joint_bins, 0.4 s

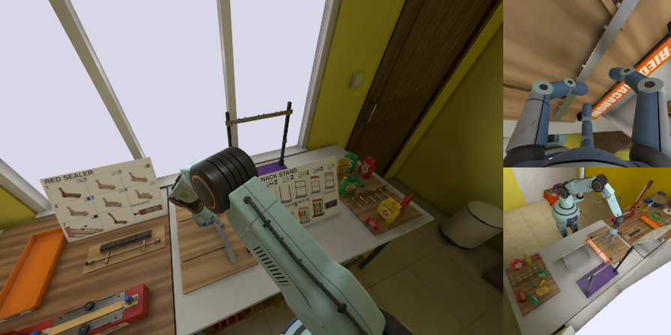R joints -26 54 82 -28 48 128, 537 177 852, 6 -32 -94, 13 -94 33, 51, tips 0 -8 133, 39 22 146, -41 24 146. Torso joints 318. Base. Camera 47 181 1578, 70 -26 -66, -35 -94 0

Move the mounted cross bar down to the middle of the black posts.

157 106 133 223 111 80 67 128 115 128 117 121 120 140 122 117 128 128 128 128
